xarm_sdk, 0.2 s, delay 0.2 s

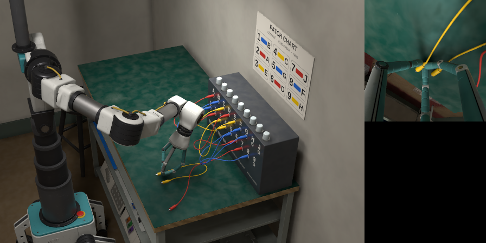R 422 -359 22, -42 0 -91, 19 -98 -9, 4, tips 0 -13 198, 1 4 196, -7 5 198. Base. Camera -79 -1931 1489, 28 76 -59, 94 -35 0
arm.set_servo_cartesian([421.8, -359.2, 21.9, -174.6, 24.1, 12.9])
arm.set_gripper_position(21)
arm.move_thumb(0.0, -12.8, 197.6)
arm.move_index(1.1, 4.3, 195.9)
arm.move_middle(-7.2, 4.8, 198.1)
base.move(0.0, 0.0, 0.0)

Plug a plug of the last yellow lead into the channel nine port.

arm.set_servo_cartesian([447.9, -385.2, 72.3, -173.4, 23.4, 44.8])
arm.set_gripper_position(0)
arm.move_thumb(0.0, 0.2, 194.6)
arm.move_index(-7.9, -4.7, 191.9)
arm.move_middle(7.8, -4.2, 192.1)
base.move(0.3, 0.2, 0.0)
